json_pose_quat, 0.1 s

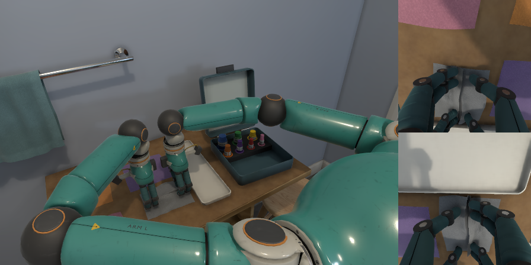R 502 168 15, -1 -1 -100, -100 9 1, 15, tips 0 -15 143, 12 16 145, -12 17 145. L 514 273 17, -1 0 -100, 100 -10 -1, 19, tips 0 17 144, 12 -20 146, -12 -19 146. Camera -40 427 593, 71 -45 -54, -56 -83 -5
{"right": {"position": [0.502, 0.168, 0.015], "rotation": [0.006, 0.676, -0.737, 0.000], "gripper": 0.015, "thumb": [0.000, -0.015, 0.143], "index": [0.012, 0.016, 0.145], "middle": [-0.012, 0.017, 0.145]}, "left": {"position": [0.514, 0.273, 0.017], "rotation": [0.004, -0.741, -0.672, 0.002], "gripper": 0.019, "thumb": [0.000, 0.017, 0.144], "index": [0.012, -0.020, 0.146], "middle": [-0.012, -0.019, 0.146]}}

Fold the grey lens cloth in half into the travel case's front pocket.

{"right": {"position": [0.505, 0.168, 0.013], "rotation": [0.006, 0.676, -0.737, 0.001], "gripper": 0.010, "thumb": [0.000, -0.014, 0.143], "index": [0.012, 0.014, 0.145], "middle": [-0.012, 0.014, 0.145]}, "left": {"position": [0.517, 0.273, 0.015], "rotation": [0.002, -0.741, -0.672, 0.001], "gripper": 0.009, "thumb": [0.000, 0.012, 0.143], "index": [0.012, -0.014, 0.145], "middle": [-0.012, -0.014, 0.145]}}
